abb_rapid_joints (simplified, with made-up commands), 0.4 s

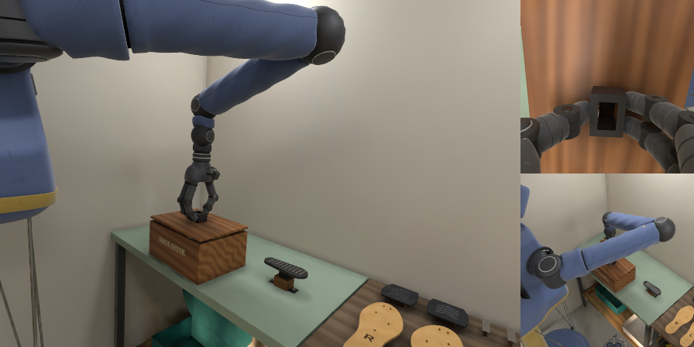R joints 102 32 -114 125 -69 -1 6, 590 -104 167, 0 0 -100, -100 10 1, 30, tips 0 -27 176, 15 26 177, -15 26 178. Torso joints 781. Base. Camera -38 -796 421, 81 57 -11, 58 -81 7
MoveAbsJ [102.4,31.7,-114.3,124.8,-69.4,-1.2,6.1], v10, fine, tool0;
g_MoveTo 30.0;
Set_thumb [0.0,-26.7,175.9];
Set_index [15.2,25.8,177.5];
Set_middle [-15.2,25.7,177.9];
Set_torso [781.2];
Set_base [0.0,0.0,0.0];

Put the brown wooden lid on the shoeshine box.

MoveAbsJ [101.8,31.8,-114.5,124.6,-69.2,-1.8,5.9], v20, fine, tool0;
g_MoveTo 14.9;
Set_thumb [0.0,-3.9,167.0];
Set_index [15.2,7.9,171.5];
Set_middle [-15.2,6.9,171.7];
